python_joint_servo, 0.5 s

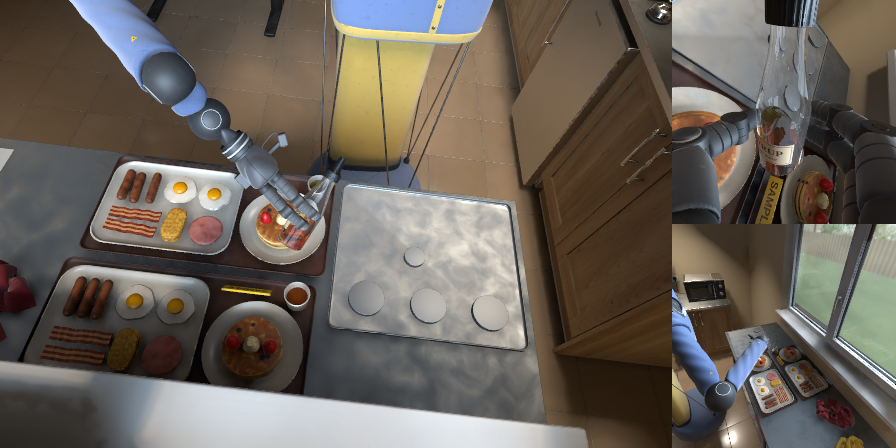R joints 34 74 -48 125 -41 2 102, 635 -246 169, 33 69 -65, 77 19 60, 52, tips 0 -39 176, 15 35 178, -15 36 178. Torso joints 748. Base. Camera 1116 -227 938, -51 6 -86, -1 100 7
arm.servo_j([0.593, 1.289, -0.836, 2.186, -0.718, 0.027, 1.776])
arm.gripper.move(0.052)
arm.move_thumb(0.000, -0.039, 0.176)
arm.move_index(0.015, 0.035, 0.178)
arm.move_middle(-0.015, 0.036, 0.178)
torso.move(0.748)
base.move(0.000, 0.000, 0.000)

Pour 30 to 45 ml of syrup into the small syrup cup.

arm.servo_j([0.660, 1.068, -0.815, 2.080, -0.750, -0.226, 2.089])
arm.gripper.move(0.037)
arm.move_thumb(0.000, -0.017, 0.170)
arm.move_index(0.015, 0.018, 0.174)
arm.move_middle(-0.015, 0.020, 0.174)
